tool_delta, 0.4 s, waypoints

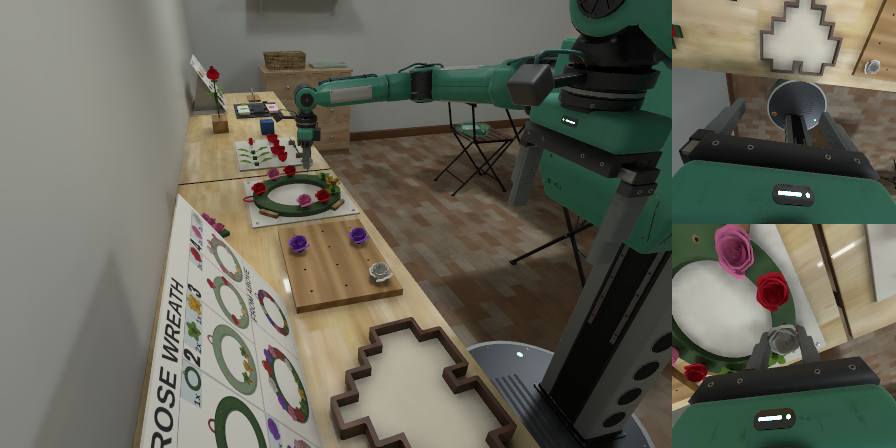R -92 444 1154, 0 100 0, 3 0 100, 39. L 236 194 340, 0 100 0, -22 0 98, 110. Camera 520, 0 51 86, 100 -1 0

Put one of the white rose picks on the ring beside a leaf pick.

R500500524500500500496 L499499500500500500500
